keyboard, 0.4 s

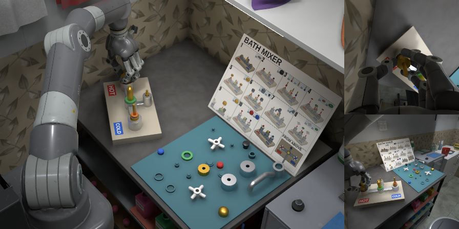R -168 1246 1465, 6 100 -3, 84 -6 -53, 31, tips 0 -22 175, 30 6 173, 0 32 179, -30 8 173. Base. Camera 1343, 0 71 71, 100 0 0

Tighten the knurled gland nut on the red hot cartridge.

> e7 x15
